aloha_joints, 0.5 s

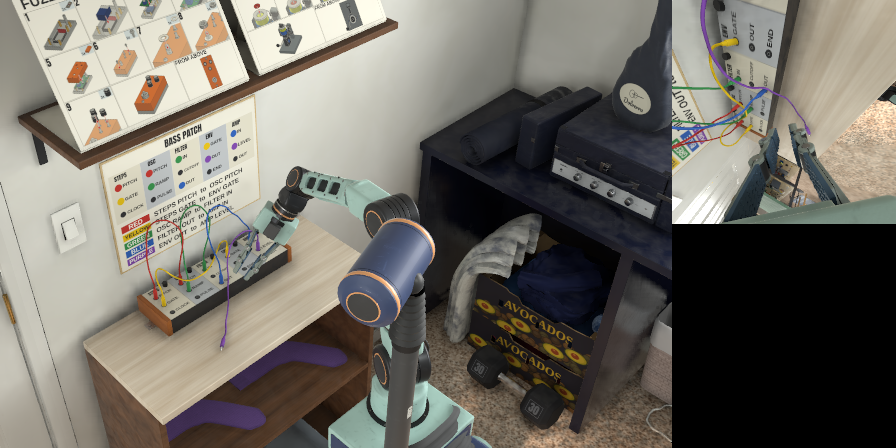R joints 25 10 15 104 36 63 29, 512 59 152, 23 53 -82, -77 -42 -49, 20. Torso joints 223. Base. Camera -744 1004 1532, 55 -56 -62, -70 -71 1
[0.441, 0.167, 0.260, 1.816, 0.629, 1.098, 0.513, 0.15, 0.223, 0.000, 0.000, 0.000]

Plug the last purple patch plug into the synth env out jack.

[0.364, 0.406, 0.289, 1.631, 0.600, 1.351, 0.696, 0.15, 0.223, 0.000, 0.000, 0.000]
